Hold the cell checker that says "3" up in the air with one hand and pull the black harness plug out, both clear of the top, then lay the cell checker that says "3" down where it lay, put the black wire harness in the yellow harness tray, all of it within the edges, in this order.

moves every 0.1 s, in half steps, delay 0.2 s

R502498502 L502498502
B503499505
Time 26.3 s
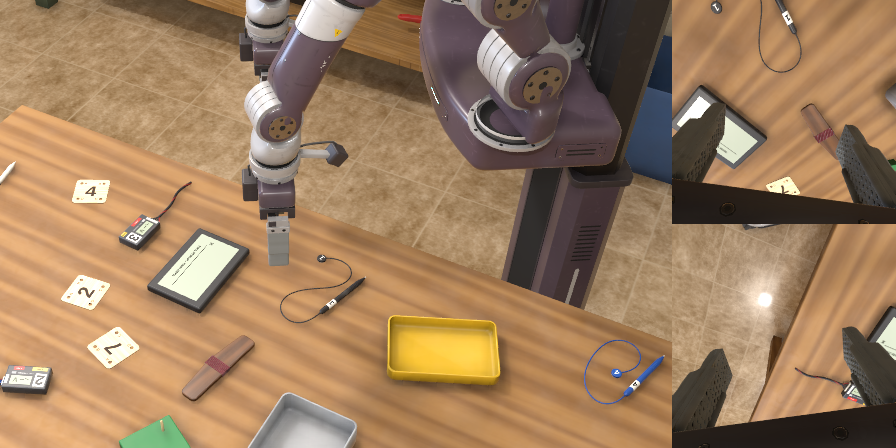C545 R480751573500600500510500400094e518639595 L487753494501600500509500400094e524639509

B510497517
B520494534
B530492548
B537491559
B540491565
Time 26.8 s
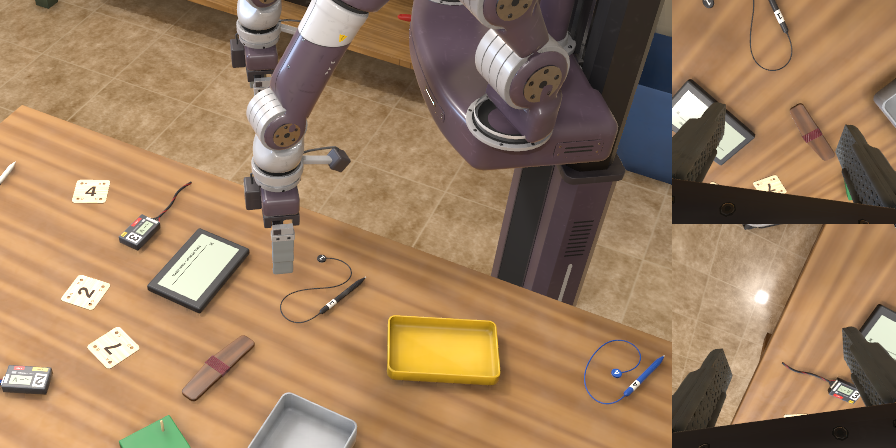C545 R475751567500600500517500401094e512639593 L488753489501600500517500401094e523639507

B540491566
B538491563
B532492554
B525493541
B515496526
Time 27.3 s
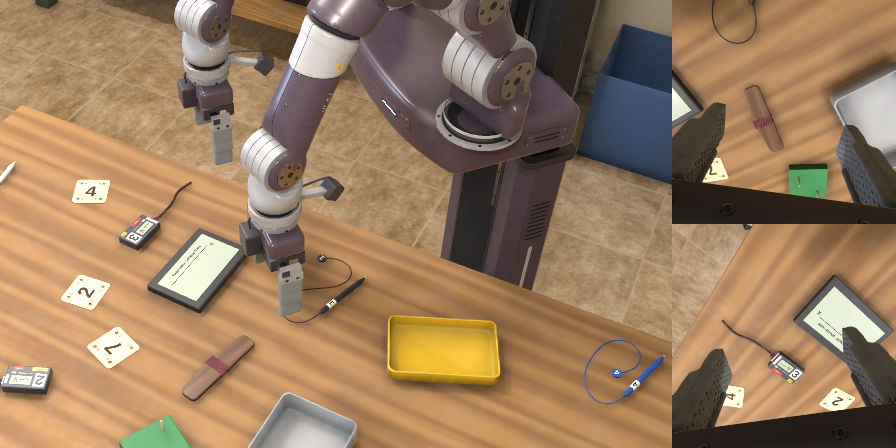C545 R458751543501600501539500408094e489639577 L488754470501600501539500408094e520639496

B506498510
hold
hold
hold
hold
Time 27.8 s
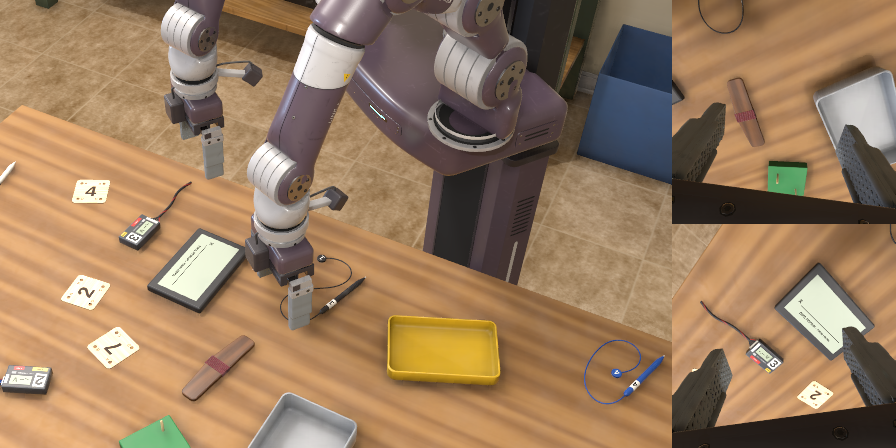C545 R455751537500600501545500411094e482639571 L490753466501600501545500411094e520639493

hold
hold
hold
R496500504496496502500 L499502514496502504500
R486504503494490506500 L496510528494504506500
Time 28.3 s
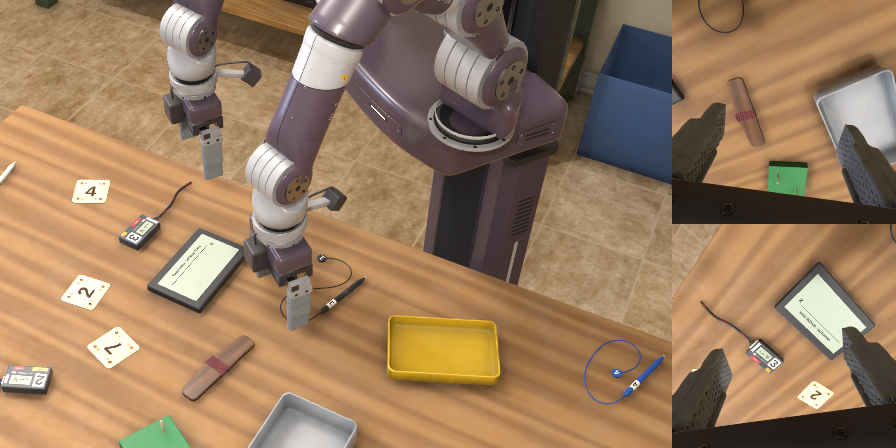C545 R455751537500600501545500411094e482639571 L490753465501600501545500411094e519639493

R472512504491484511500 L490522549491506513500
R462518505487478515500 L487530565487510519460
R462522505487478515500 L487528567488512521460
R466522505489480515500 L489522561489510519460
R472520504491482515500 L492520555491508517478
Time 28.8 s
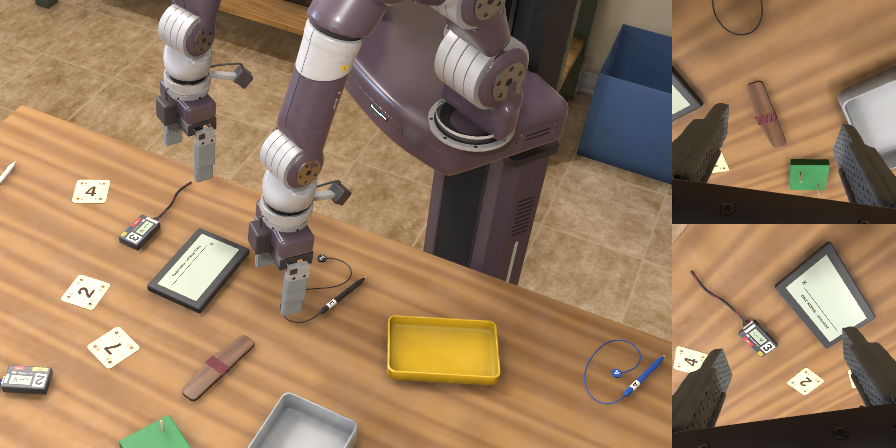C545 R448755537492599492557498418094e480640572 L487759477490599493539498408073e518639498

R482514503495488510500e492506499 L495512535495506510500e523520536
Re496502496 L497502514e522514520
R498502500498498502476e498500496 L497498510500502504500e517510515
R486512501496492506500 L494506527497506508500
R476526504495486512500 L491516545495510514500
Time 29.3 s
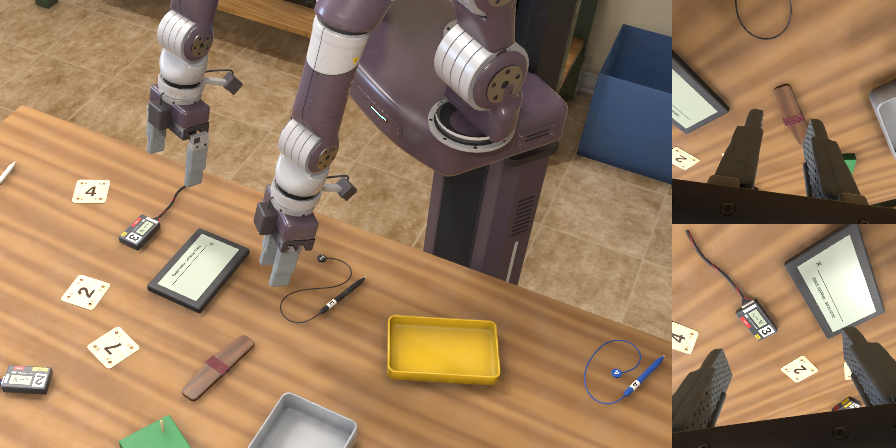C545 R443758537486598486566499425094e477643572 L486763486479597488535496406036e520642505

R472530504493484517500 L492518553493510517500
R476528504495484514500 L495516542493508515500
R478526504497486512500e488516499 L493514539499508512500e487508507
R478524502497490512500e492514501 L491512539503508514500e461494495
R476526502497490512500e492514501 L487514543507508515500e472502498
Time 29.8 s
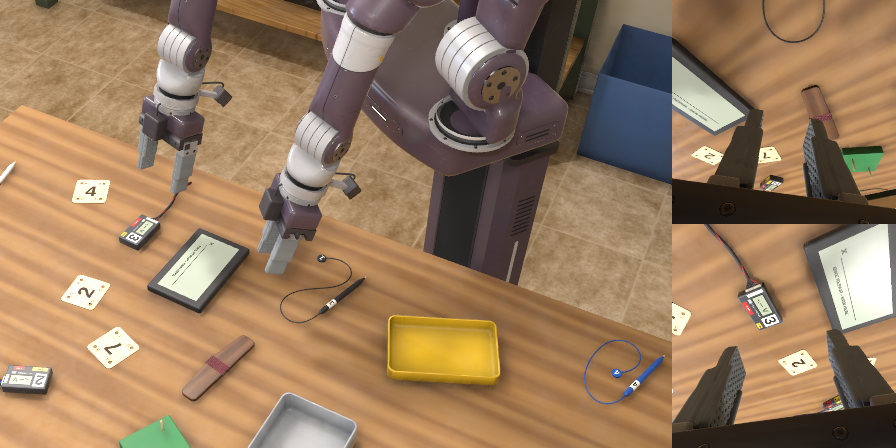C545 R437766538478595479575503434070e472647571 L484768496467593484528494404036e531651516

R476532504497488514500 L493514541507504513500e480510502
R470548506491482519500 L495514542513500517500e475512494
R464564507487480517500 L493514543523496518500
R466566501482482505500 L493512539531492516500
R474558498480486496500 L494508531535488513500
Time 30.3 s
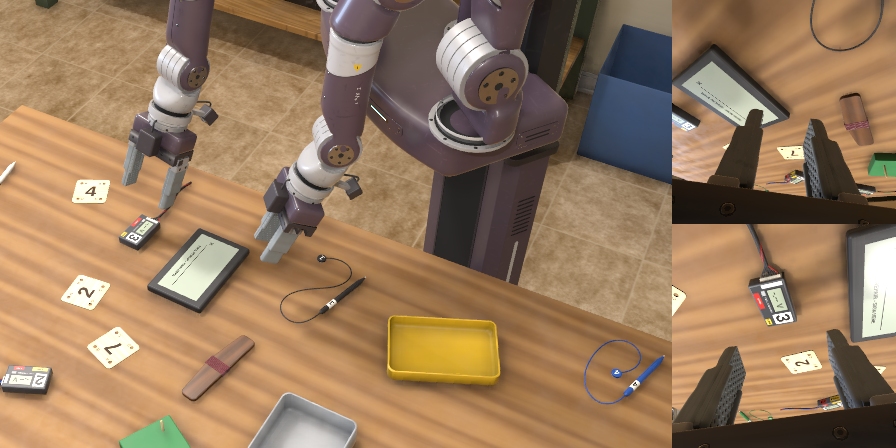C545 R429777538469591471583510445070e467657570 L481772506454589494526506404036e523652516

R486540501483492493500 L498506526537488511500
R496520502489496493500 L498504524537488509500
L500504524537488507500
L500504522535488505500
L499504518533488506500
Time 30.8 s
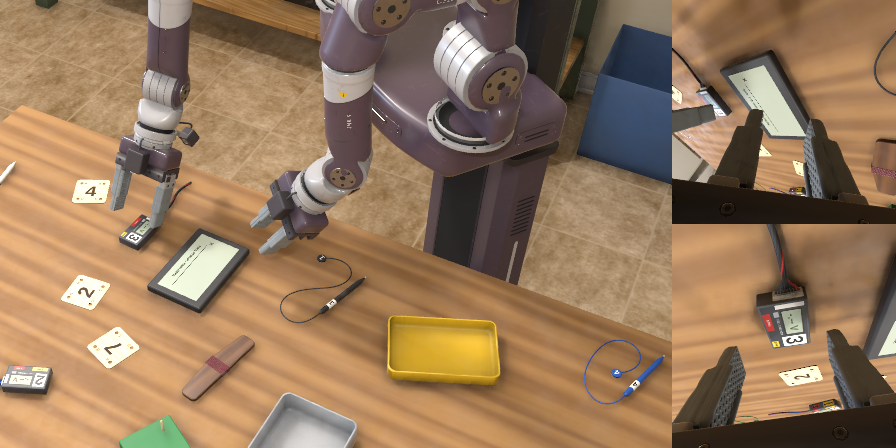C545 R424788538476587457587500452070e455671574 L480774514445582516534539414036e517657508

L499504516528490504500
L499502512518494503500
L500500506510498501500
hold
hold
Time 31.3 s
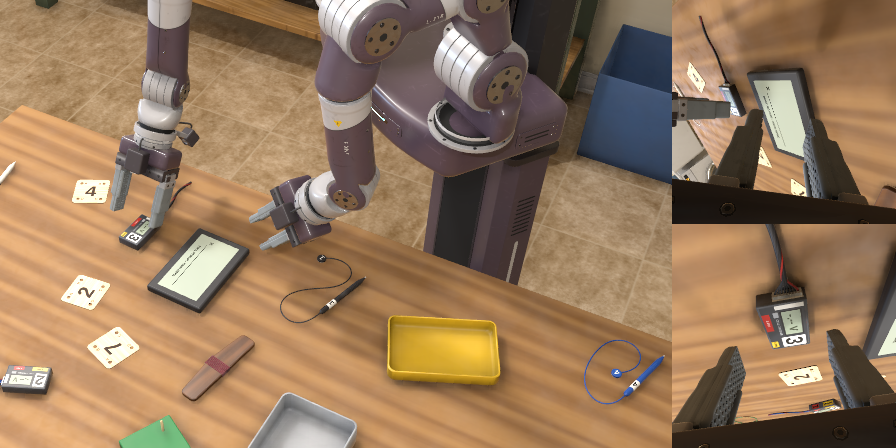C545 R424788538476587457587500452070e455671574 L479775519441575530539559429036e514662501

hold
hold
hold
R502498502 L502496502
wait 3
R502502494
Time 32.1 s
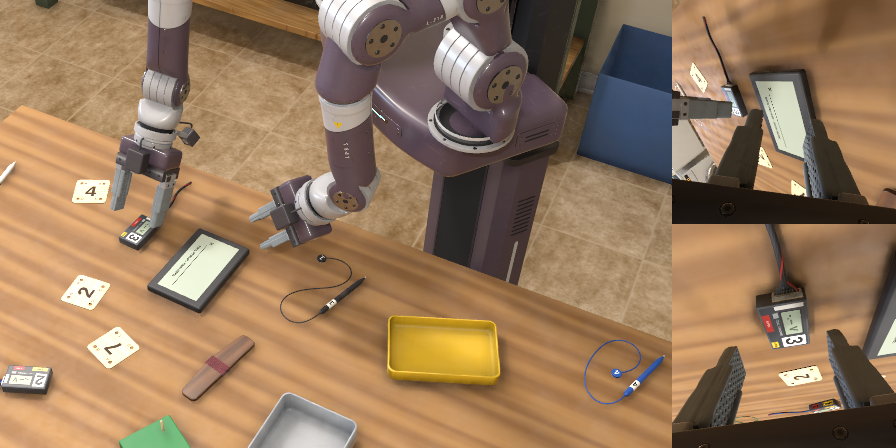C545 R424788538476587456587500451070e455671574 L479775519441575531539560430036e514663501

R499508488
R496518480
R494526478
R494526480
R495522486
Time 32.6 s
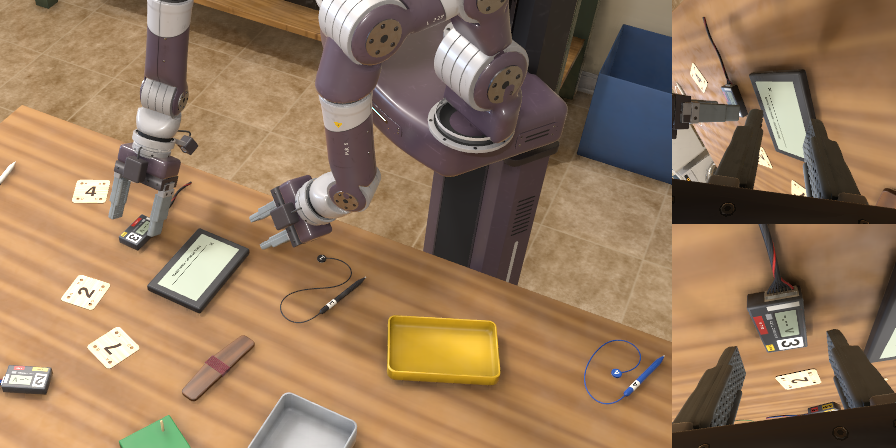C545 R424791535476587457587500451070e455674572 L479775519441575531539560430036e514663501

R495514492498502500500
hold
hold
R502500502
hold
R502498502500500502460
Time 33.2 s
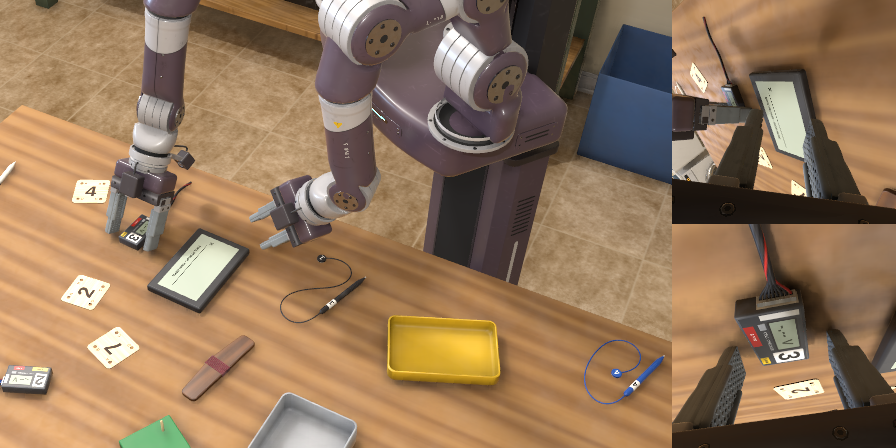C545 R422796532476587456587500451070e454679570 L479775519441575531539560430036e514663501

R502498502500500502460
R500498500500500500460
R500498500500500500461
R502498502500500500500
hold
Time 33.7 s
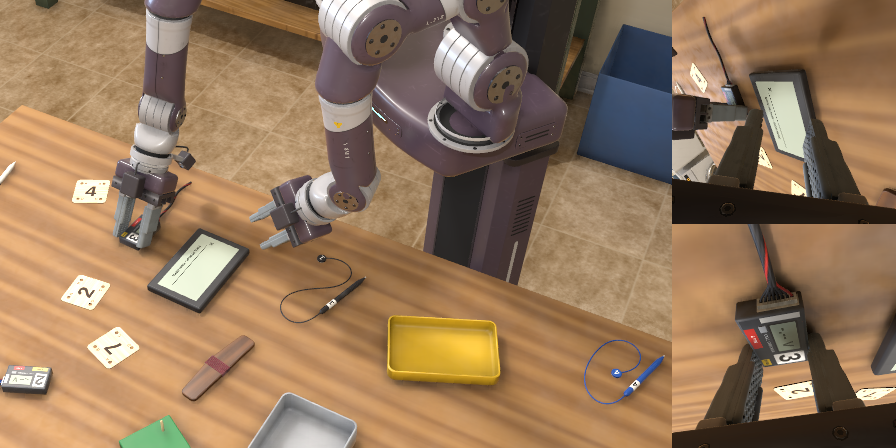C545 R422796532475586456587500451039e454680569 L479775519441575531539560430036e514663501

hold
hold
R500488500 L500498502500498502500
R502474500 L500496504502498502500
R510456497496500498500 L496490506504500504500
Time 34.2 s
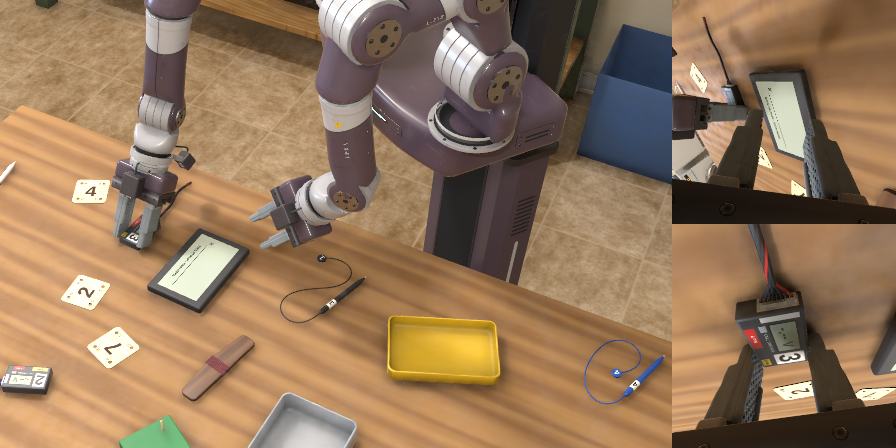C545 R422796532475587456587500451039e454680569 L479775519441574531539560430036e514663501

R519442492490502495500 L493482511509500507500
R535434483481502491500 L489476515513498511500
R552434476475504488500 L485472517513498513500
R562434469469504484500 L483470517513498513500
R566436467467504483500 L483470517515498513500
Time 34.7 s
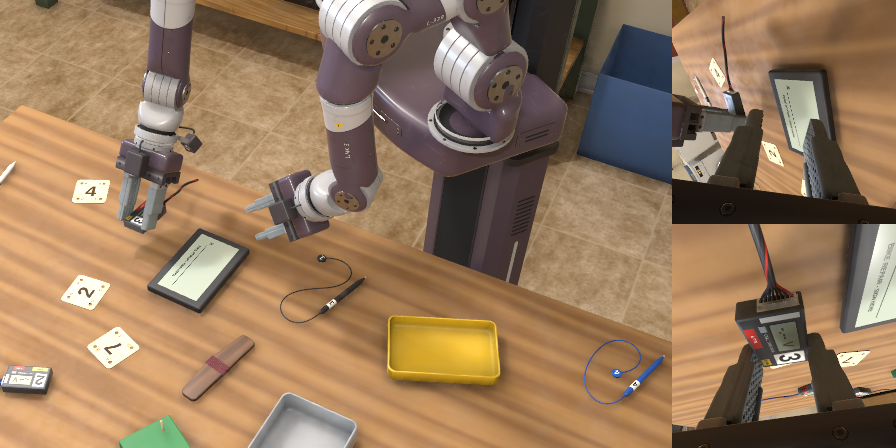C545 R427782529477583448586492449039e457669571 L477771521436568535536568436036e514662500

R568436469464504479500 L483470517515496513500
R566436469466502479500 L485470515513498513500
R558442473470502480500 L485472517513498513500
R548452478475502482500 L483476517513498513500
R533470485483500489500 L477486520511498511500
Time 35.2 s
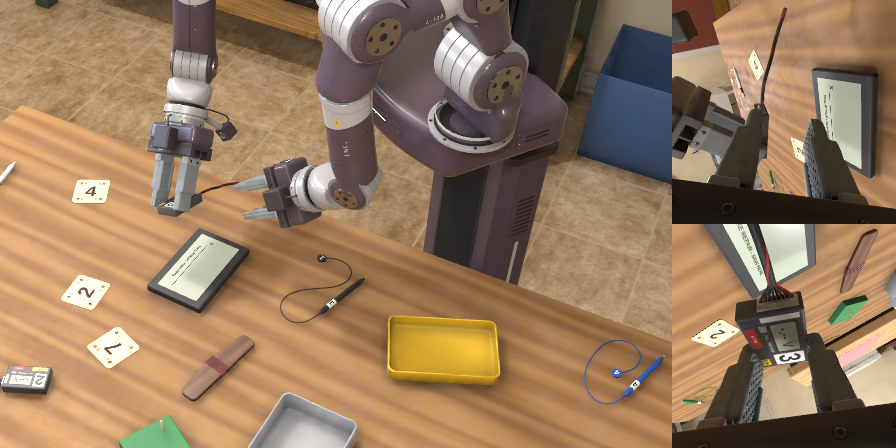C545 R444765521487567427580463452039e463659572 L472763526428555541529579446036e514662501

R517486493492498495500 L472498522507500508500
R506494498 L468510523
L467514521
L479512514
L490506507500498500500
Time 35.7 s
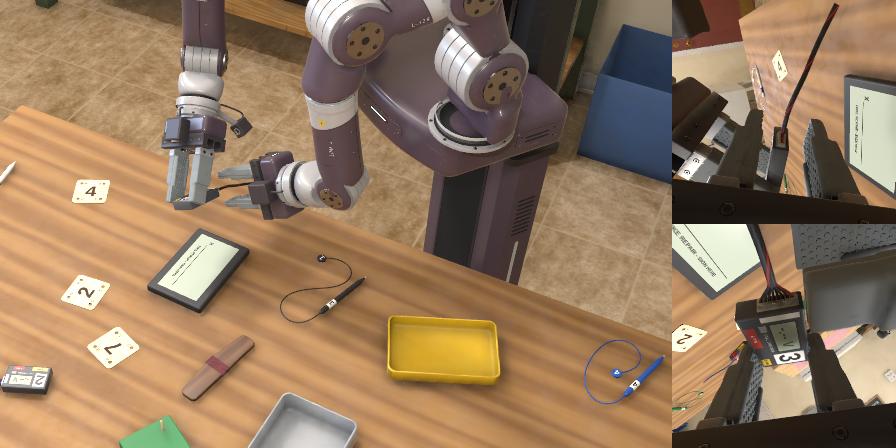C545 R450759518491560421576453456039e465656572 L464762531424547544524584452036e509665504

hold
hold
hold
hold
L498500502
L496502502502502500500
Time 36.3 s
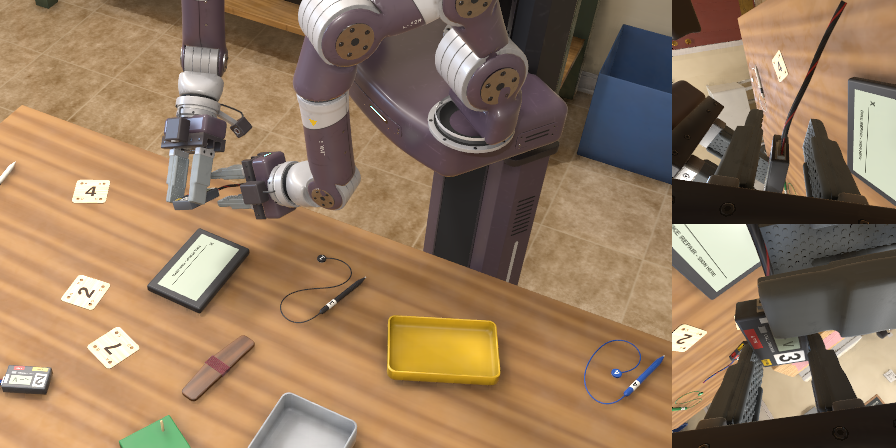C545 R450759518491560421576453456039e465656572 L462764532424547544525584452036e507667507

L492504503
L490504501502500500500
L494502502
L498498502
L500498500500500502500
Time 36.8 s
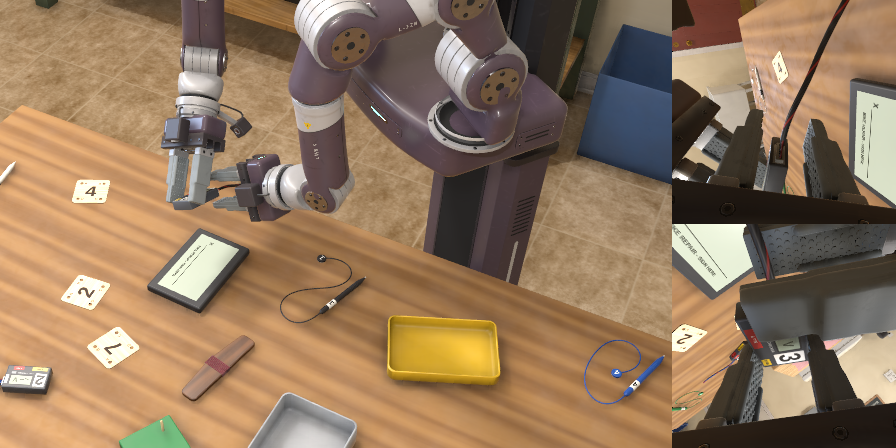C545 R450759518491560421576453456039e465656572 L460765532424547545525585453036e506669506

L500498500500500502464
hold
hold
hold
R502498502498500498500
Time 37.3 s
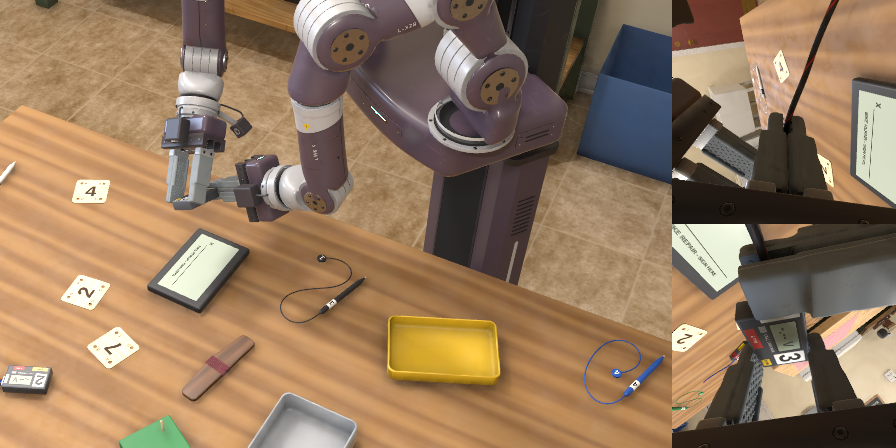C545 R450759518491560421576453456039e465656572 L459765532424546545524585453005e506669506

hold
hold
L504500504
L507500508
L511502511
L513502517
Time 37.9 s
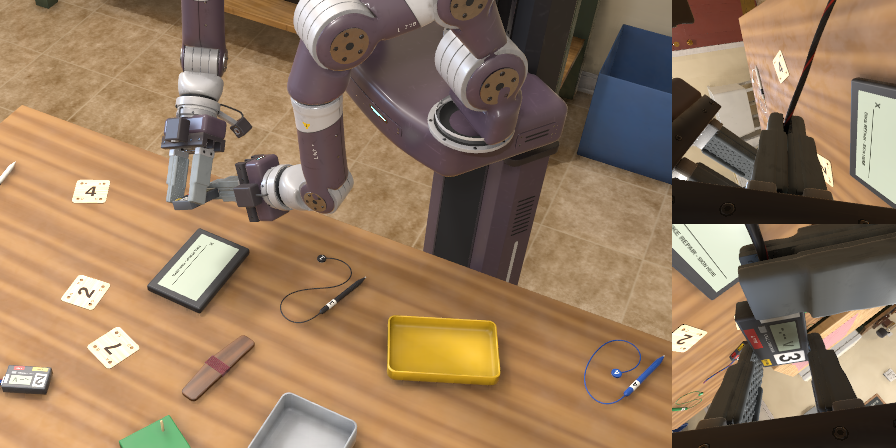C545 R450759518491560421576453456039e465657572 L460765532424547545524585453005e506669507

L520506523
L524508528
L526508530
L522508524
L509502511
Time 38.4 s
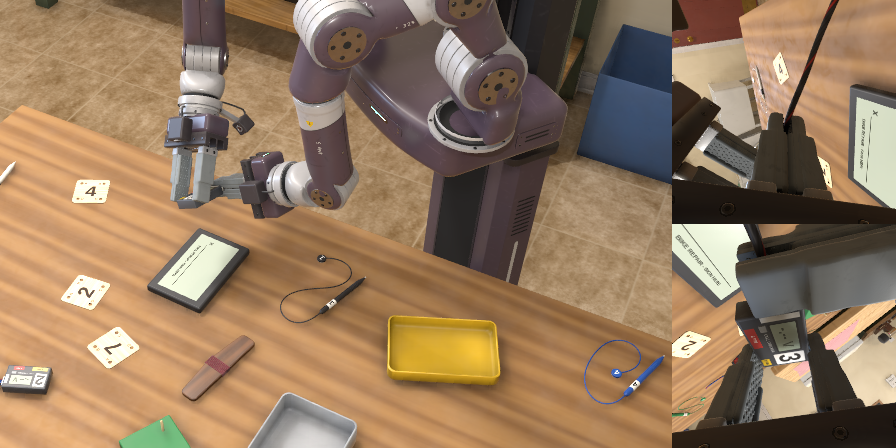C545 R451760519492561422576453456039e465656573 L462766535423546544524585453005e505670509

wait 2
L502498500
hold
R500500502502500502500
R494504504504500504500
R481520510509500509500 L506500504
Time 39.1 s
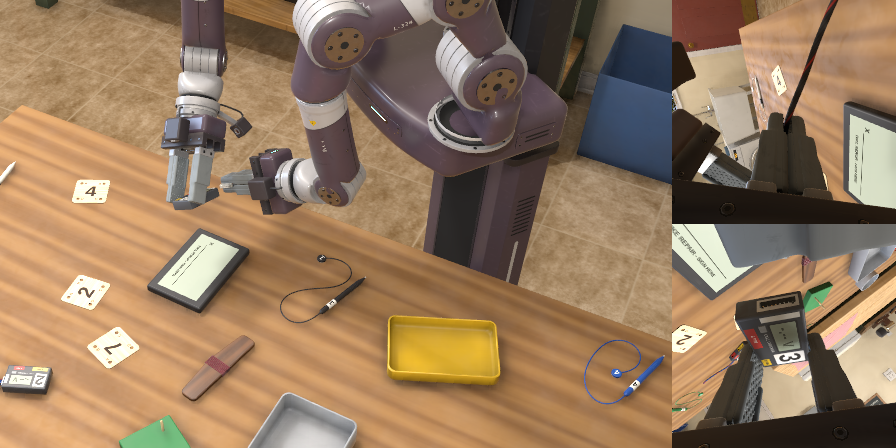C545 R450759518492560420576452456039e465657572 L464767538424546545524585453005e505671511

R467536519517500515500 L510500503500498498500
R454552526525498518500 L513498489500492494500
R444560530530498520500 L516496469499486492500
R440566533532498520500 L518492442499478488500
R440568535534496519500 L518490422499474484500
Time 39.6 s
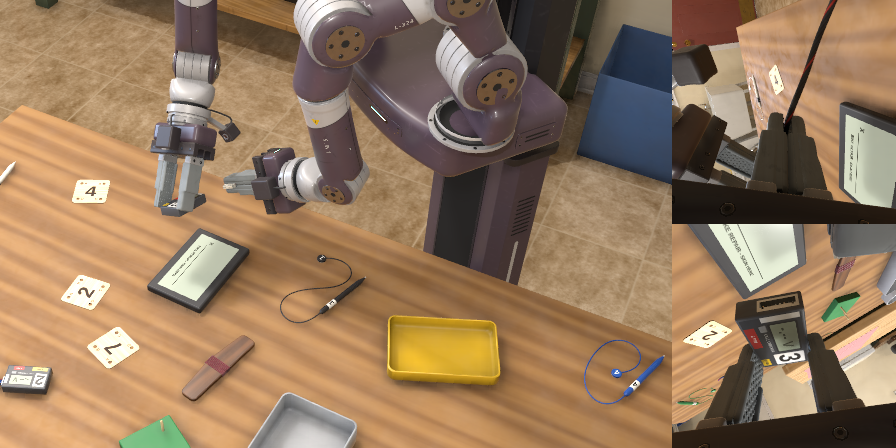C545 R444766520487566426580463453039e462660572 L466767538424547544526585454005e505671511

R440566533535496517500 L524490416499472482500
R444564532533496515500 L530492417501470482500
R458558525525498510500 L536494421501470482500
R473548518517498507500 L542496425503470482500
R487536509 L549498430503470482500
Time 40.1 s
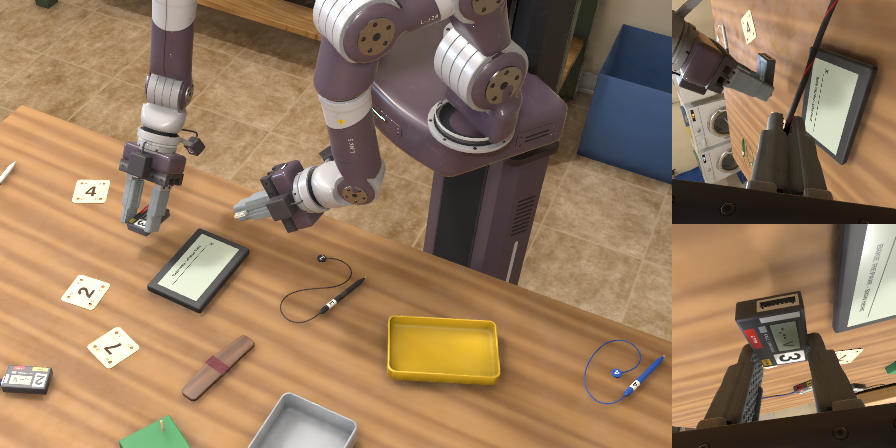C545 R426786530477583450587494450039e456671571 L472765518423559525548579463005e513662501

R496528504 L555502434503468482500
R500516502 L563506437505468482500
R502506502500500502531 L568506441505466484500
L572508444507466483500e546486476
R502500502 L574510450507466483500e549490480
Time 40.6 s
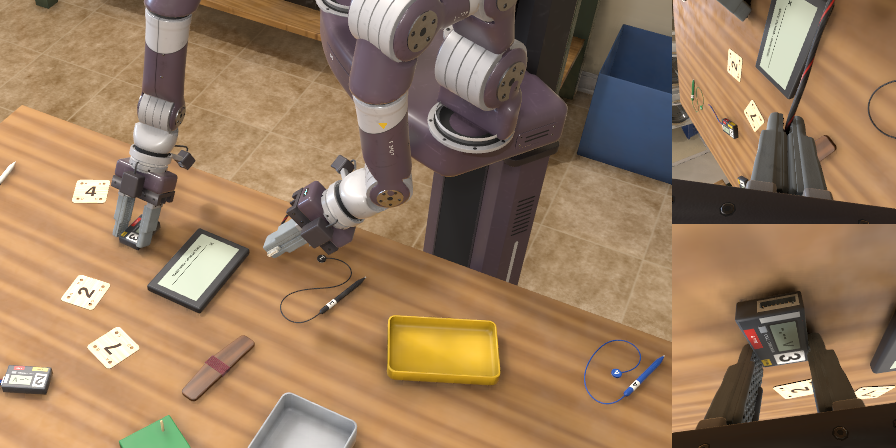C545 R422796532475586456587500451039e454680570 L485765499430571506569570482005e524655492

L577512456507464485500
L579514460507462485500
R502494502 L577514464507464487500
R502484502 L576514468509464489500
R502458504 L578514474509462489500
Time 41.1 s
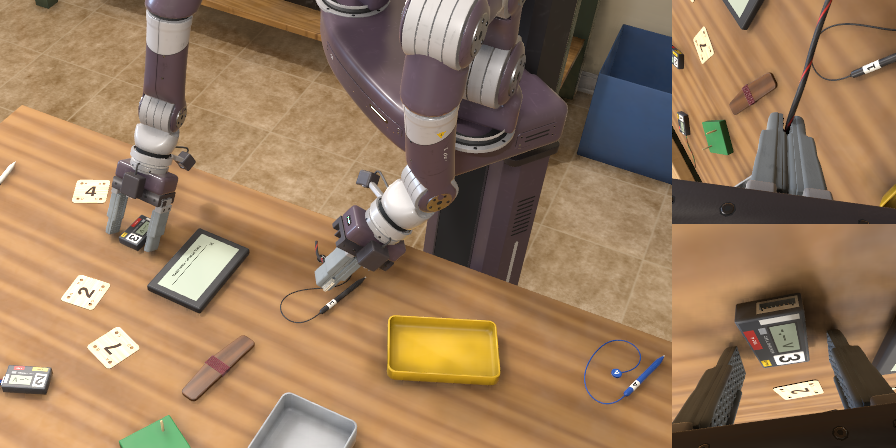C545 R422796532475586456587500451070e454680570 L505768486440579490579561512005e537653485

R505432508 L578514476509462489500
R509412517 L577514478507464491500
R512406527 L577516482508464493500
R512418529 L575516484510462493500
R512436525 L575516484510462493500
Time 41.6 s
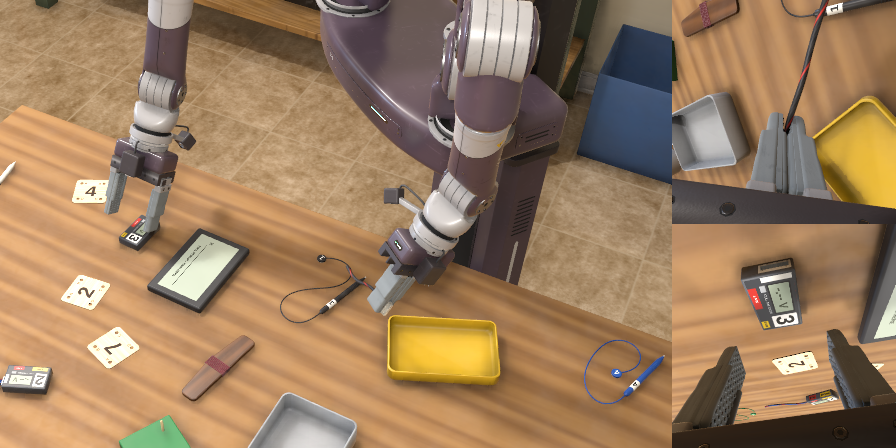C545 R423783534474586456587501451070e457667572 L525772478452585479574552543005e553655480

R509462517 L575516486510462493500
R505484508 L577516488510462495500
L577516490510462495500
L578516492510464495500
R500498502 L566514493508470497500
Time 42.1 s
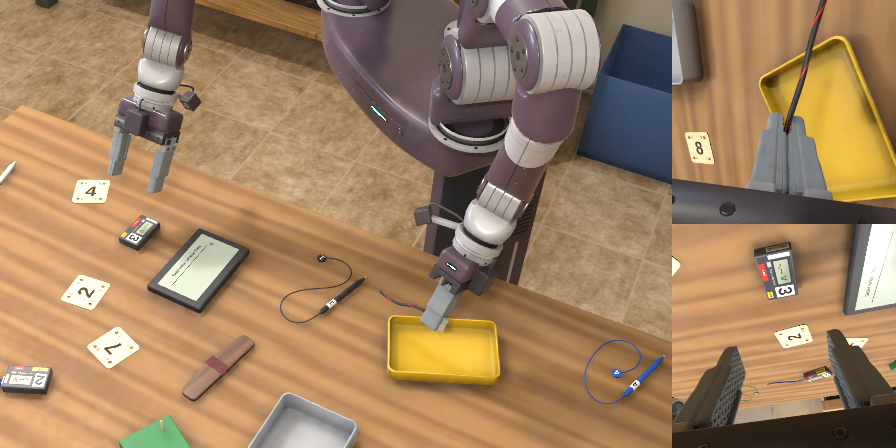C545 R426769539475586456587500451070e461654578 L545777474464589472556544570005e569657478

L552510496506476498500
L532506498504484498500
hold
hold
L500498502
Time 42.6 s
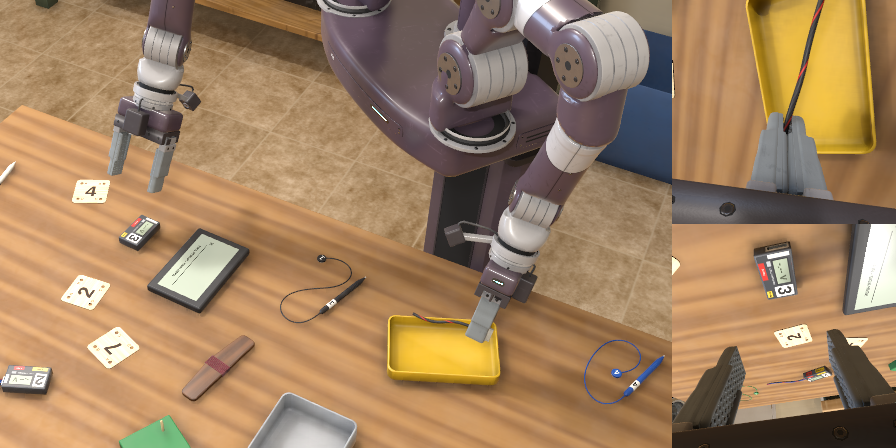C545 R426769539475586456587500451070e461654578 L560780472473592471537538585005e581659480

hold
hold
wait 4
L496508504
L490522507498500500500
Re498500500 L488536507e493542492
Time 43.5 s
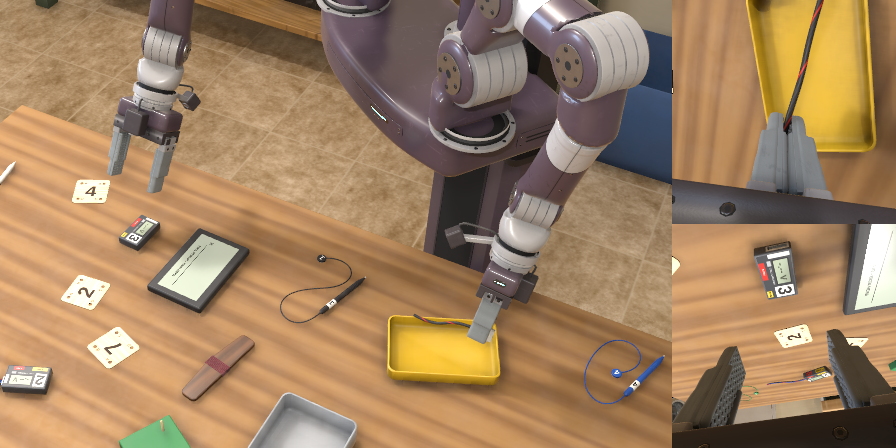C545 R426769539475586456587500451070e461654578 L560780472473592471537538585005e581659480

L490544507
L494544504
L500538502
L502524502
L502510504500500500515
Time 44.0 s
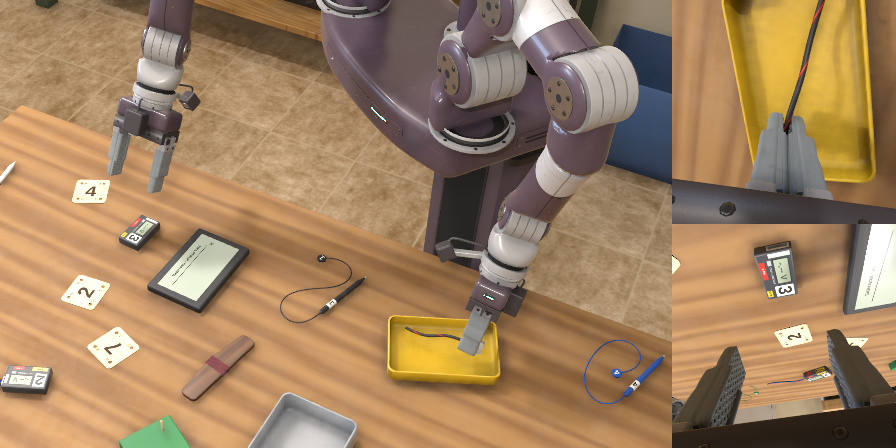C545 R426769539475586456587500451070e461654578 L558791473473591470537539584005e580670476

L500502504
hold
hold
hold
hold
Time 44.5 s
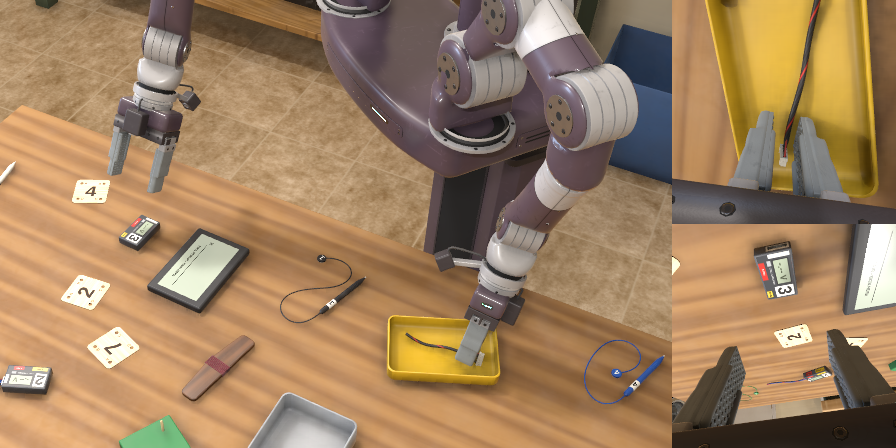C545 R426769539475586456587500451070e461654578 L558794473473591470537539585020e581674475

hold
hold
hold
hold
hold
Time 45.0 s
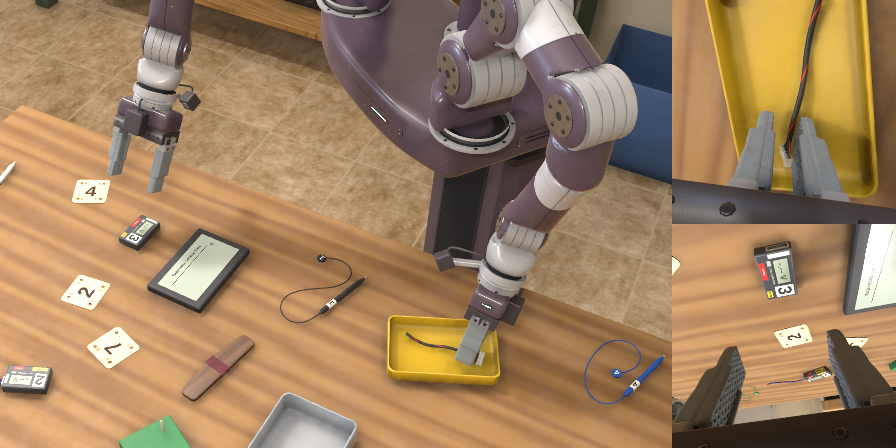C545 R426769539475586456587500451070e461654578 L558794473473591470537539585020e581674475

L502490504
L505478508
L509458509
L513440511500500500540
L510422505500500500540
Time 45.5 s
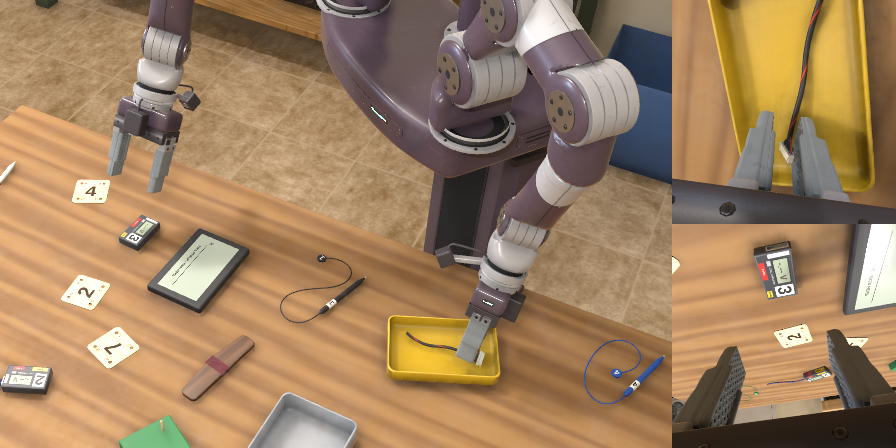C545 R426769538475586456587500451070e461654578 L558792474473591470537539585020e581672476

L506410496500500500536
L503410490
L501420488
L501446492
L500474496
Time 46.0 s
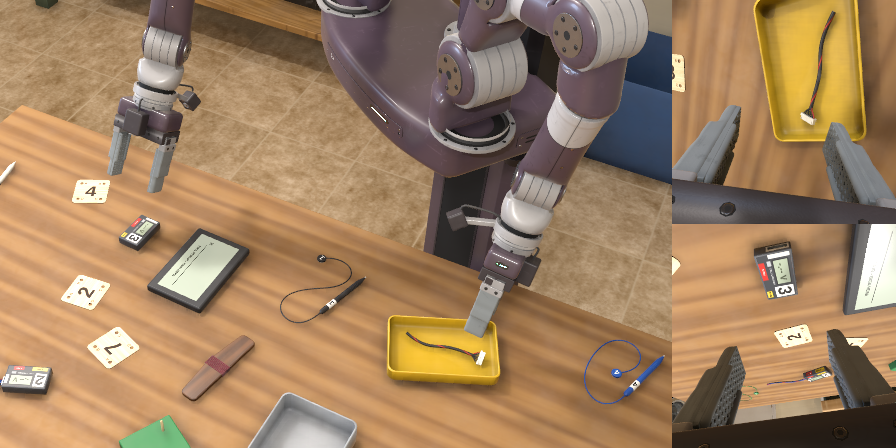C545 R426769539475586456587500451070e461654578 L561771473474592470537538585071e579649485

L500490498
hold
hold
hold
hold
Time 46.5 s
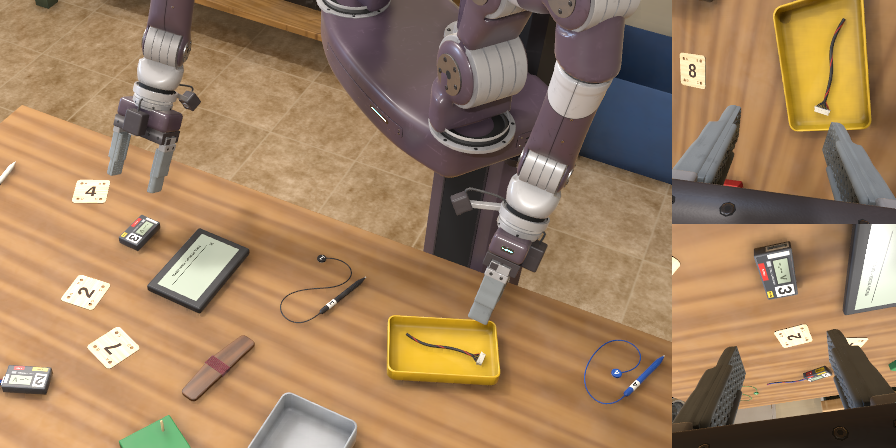C545 R426769539475586456587500451070e461654578 L561764472473592470537538585071e577642489

hold
hold
hold
hold
hold
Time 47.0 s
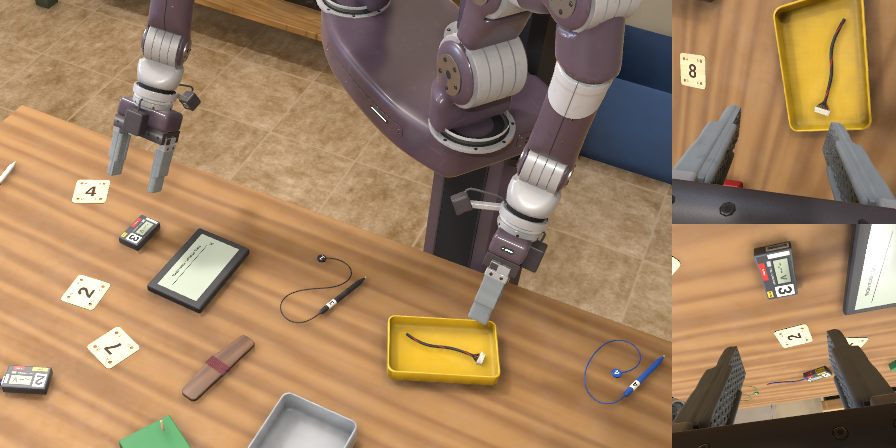C545 R426769539475586456587500451070e461654578 L561764472473592470537538585071e577642489

hold
hold
hold
hold
hold
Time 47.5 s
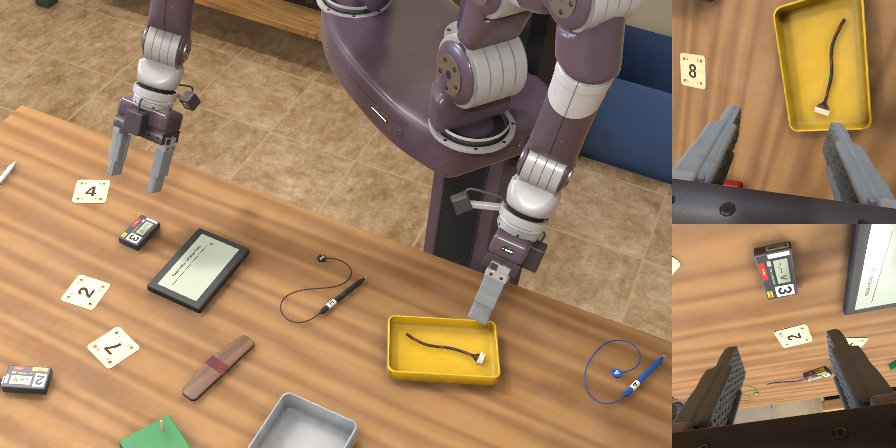C545 R426769539475586456587500451070e461654578 L561764472473592470537538585071e577642489

done
